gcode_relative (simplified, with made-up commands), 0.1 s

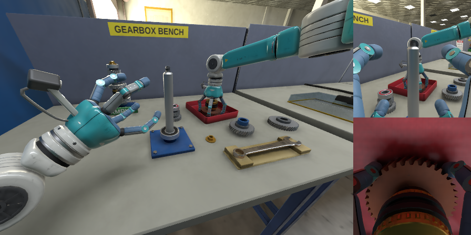R 561 -432 17, -1 1 -100, -76 -65 0, 91, tips 0 -53 124, 53 0 123, 0 51 123, -52 0 123. L 416 -79 181, 40 -87 29, -73 -11 67, 93, tips 0 53 123, 53 0 123, 0 -53 123, -53 0 123. Base. Camera 160 -42 259, 79 -40 -46, -45 -89 0

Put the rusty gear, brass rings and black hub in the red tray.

T1 G91 G1 X-0.5 Y-0.1 Z-4.0 A0.0 B0.0 C0.0 S76.5
T2 G91 G1 X0.0 Y0.0 Z0.0 A0.0 B0.0 C0.0 S92.6
